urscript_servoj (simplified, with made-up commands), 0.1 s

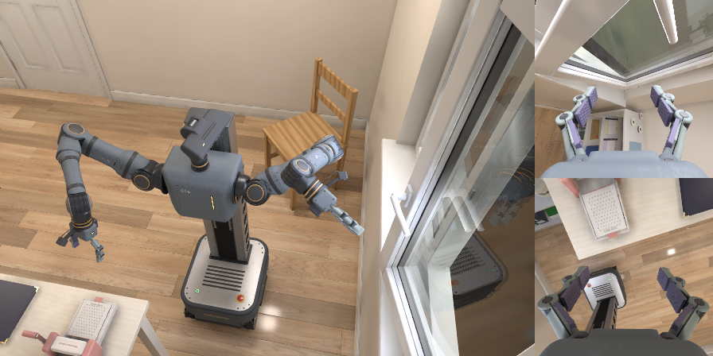R joints 18 118 131 109 -78 -124, 392 -333 988, 26 -10 -96, -32 -95 1, 106. L joints 43 128 114 72 -93 -57, 338 557 1304, 44 82 -36, 59 4 81, 88. Torso joints 549. Camera 985 445 2246, -64 -13 -76, -19 98 -1
right: servoj([0.3127, 2.0544, 2.2921, 1.8999, -1.3556, -2.1624])
right: rq_move(0)
left: servoj([0.7458, 2.2346, 1.9900, 1.2567, -1.6189, -0.9917])
left: rq_move(43)
set_torso([0.549])

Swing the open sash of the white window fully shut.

right: servoj([0.3118, 2.0562, 2.2919, 1.9013, -1.3539, -2.1629])
left: servoj([0.6876, 2.2861, 1.9419, 1.2009, -1.5536, -0.7981])
left: rq_move(61)
